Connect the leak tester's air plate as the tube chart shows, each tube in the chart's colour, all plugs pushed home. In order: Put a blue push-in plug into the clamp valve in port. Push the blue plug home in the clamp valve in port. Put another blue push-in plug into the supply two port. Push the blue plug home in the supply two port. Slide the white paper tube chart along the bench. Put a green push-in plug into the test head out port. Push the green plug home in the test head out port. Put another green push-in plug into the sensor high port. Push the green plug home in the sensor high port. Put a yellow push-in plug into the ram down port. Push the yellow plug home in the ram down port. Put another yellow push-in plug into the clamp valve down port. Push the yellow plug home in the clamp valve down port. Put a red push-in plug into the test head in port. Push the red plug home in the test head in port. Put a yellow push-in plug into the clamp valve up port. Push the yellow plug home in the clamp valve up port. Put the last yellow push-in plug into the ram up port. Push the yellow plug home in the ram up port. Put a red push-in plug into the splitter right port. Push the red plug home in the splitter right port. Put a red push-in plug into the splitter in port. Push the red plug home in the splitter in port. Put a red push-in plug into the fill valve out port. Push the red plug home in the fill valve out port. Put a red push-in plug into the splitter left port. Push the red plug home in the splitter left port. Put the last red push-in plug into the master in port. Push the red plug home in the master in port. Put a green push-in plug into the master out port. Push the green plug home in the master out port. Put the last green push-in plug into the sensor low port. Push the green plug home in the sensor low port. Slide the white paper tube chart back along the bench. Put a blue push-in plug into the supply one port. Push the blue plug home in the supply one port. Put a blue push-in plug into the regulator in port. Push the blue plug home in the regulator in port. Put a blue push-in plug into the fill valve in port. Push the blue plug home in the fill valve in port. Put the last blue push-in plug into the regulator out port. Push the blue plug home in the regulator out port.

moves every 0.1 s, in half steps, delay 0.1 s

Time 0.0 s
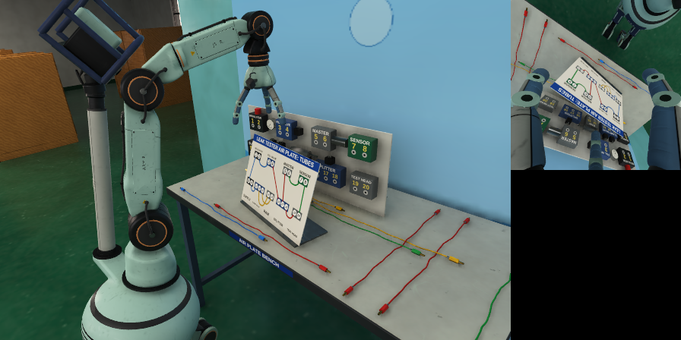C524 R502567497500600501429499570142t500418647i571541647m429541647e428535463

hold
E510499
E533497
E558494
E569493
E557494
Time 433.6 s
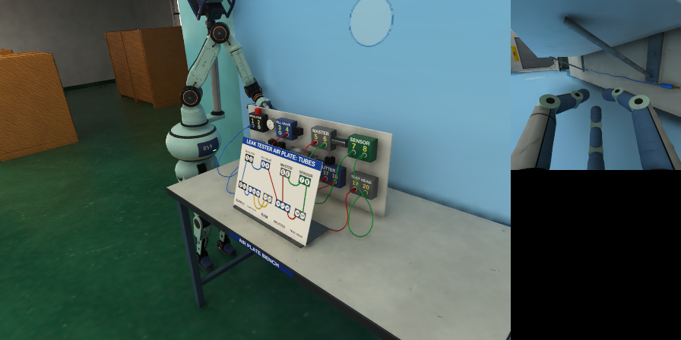C524 R512625689544551426514577562024t500480646i517510647m482510647e449514729

R494570525497470525500
R493576527497472525500
R490580527498472523500
R488584523500472524500
R485590521501472526500
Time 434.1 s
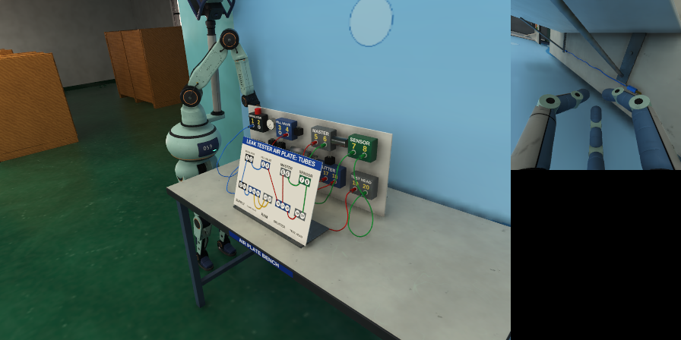C524 R510643696549559436483579559024t500480646i517510647m482510647e461523730

R487582518501476523500
R489570512502480518500
R495552504502486514500
R498532499503490510500
R500516500
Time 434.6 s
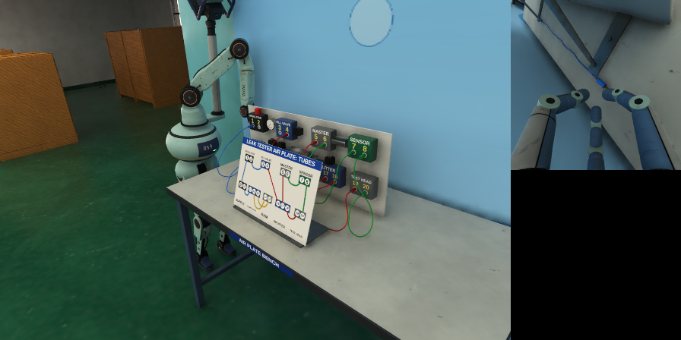C524 R507666701549569447454572552024t500480646i517510647m482510647e472535729

R500504500
R500500500500500500500
hold
R502502497
R512516487
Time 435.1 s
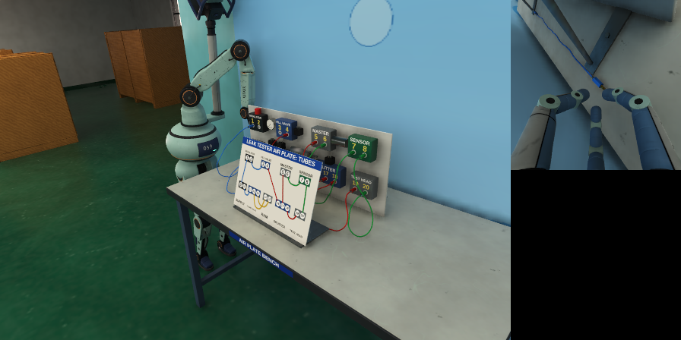C524 R507668701549571449451571551024t500480646i517510647m482510647e473537728

R523534475
R529544469
R531544468
R523536475
R516524482
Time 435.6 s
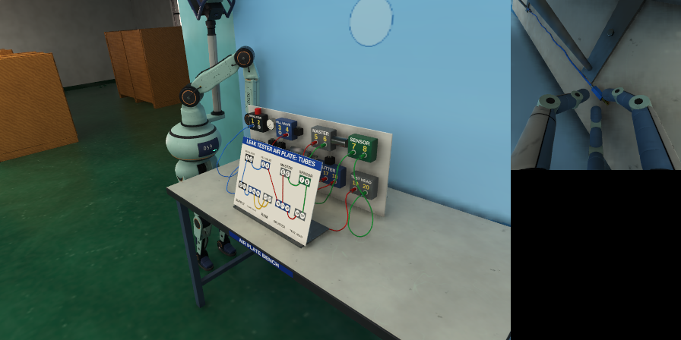C524 R513678694549571449451571552024t500480646i517510647m482510647e478545723

R509512491
hold
Ri501502500
hold
Rt500508500i490496500m510496500
Ri481490491m519490491
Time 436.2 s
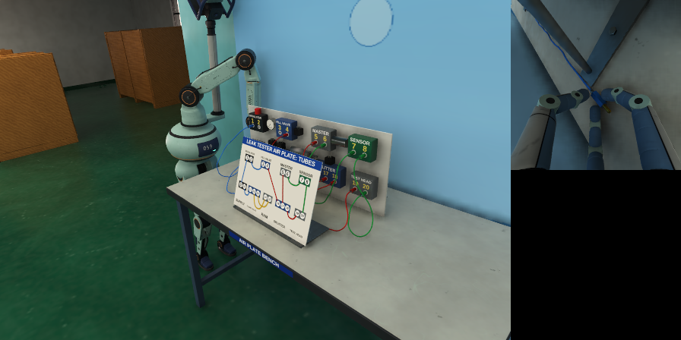C524 R515680692549571449451571551021t500481646i517508646m484508646e480548720

Ri483491492m516492492
Ri488497494m512497494
Ri490501496m510501496
hold
hold
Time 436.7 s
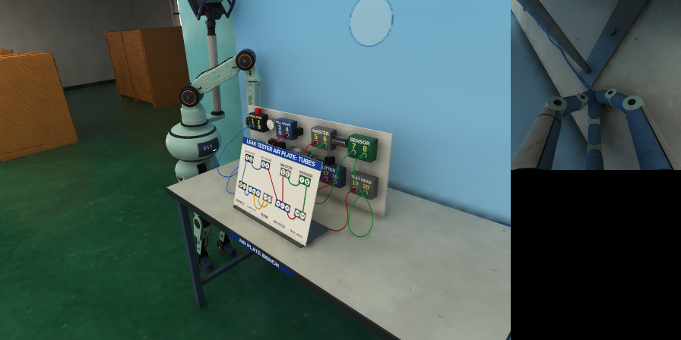C524 R515680692549571449451571552006t500488646i510502645m490502645e480548720

hold
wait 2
R500490500
R500478500
R500466500
R500462500
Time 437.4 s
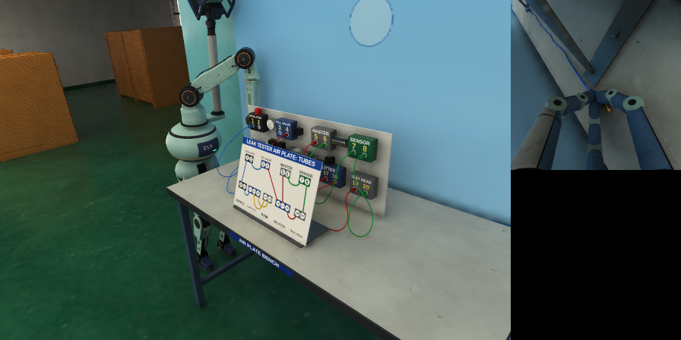C524 R515677692549571449451571551006t500488646i510503645m490503645e479546720

R500474500500502500500
hold
R500500500
hold
B499500500
B490500500
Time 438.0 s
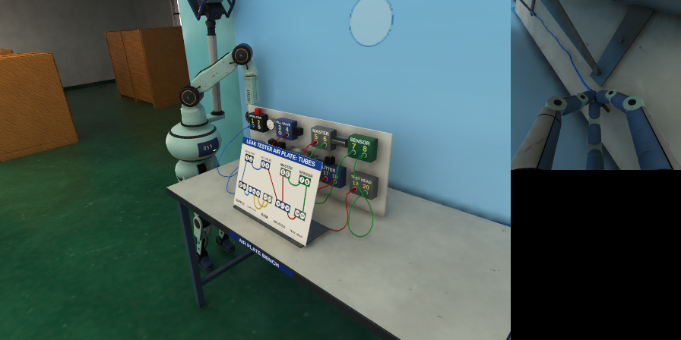C524 R515672692548571449452571552006t500488646i510503645m490503645e476541721

B476500500
B463500500
B459500500
B467500500
B482500500
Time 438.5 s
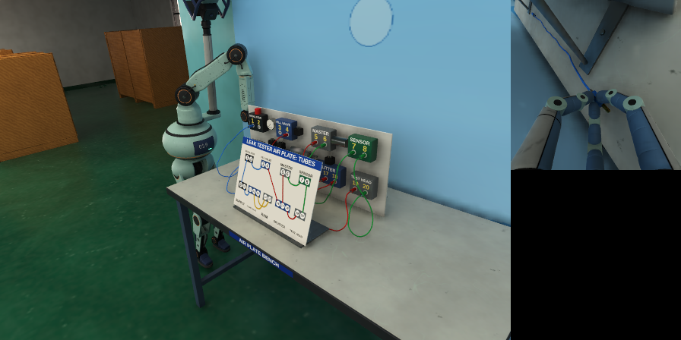C524 R507673700548571449452570552006t500488646i510503645m490503645e466541730

hold
hold
hold
hold
hold
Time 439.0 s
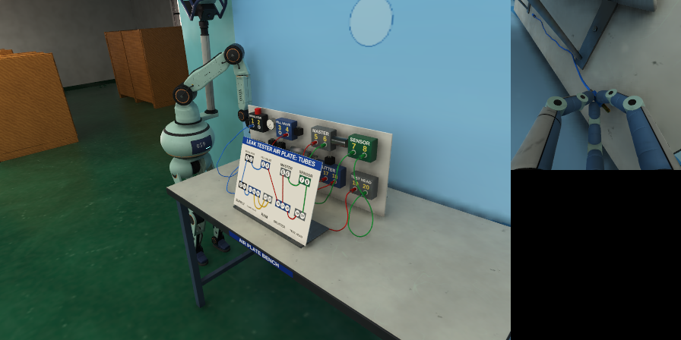C524 R503673705548571449452570552006t500488646i510503645m490503645e463541734

hold
hold
hold
hold
R492500514500496500500
